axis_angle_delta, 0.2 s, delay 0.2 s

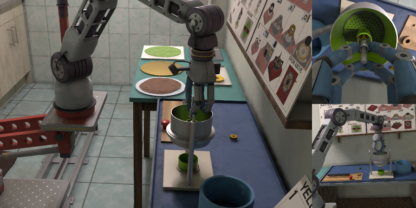R 783 -423 215, 0 0 -100, -27 96 0, 13, tips 18 -15 146, 18 15 146, -18 8 144, -18 -8 144. Camera 694 -1388 675, -3 91 -42, 100 4 2

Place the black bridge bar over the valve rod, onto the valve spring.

position: 0.0 0.0 3.3; rotation: 0.02 0.02 -1.00 0.3; gripper: 3.5; thumb: 0.0 -1.2 0.0; index: 0.0 1.2 0.0; middle: 0.0 1.7 0.2; ring: 0.0 -1.7 0.2
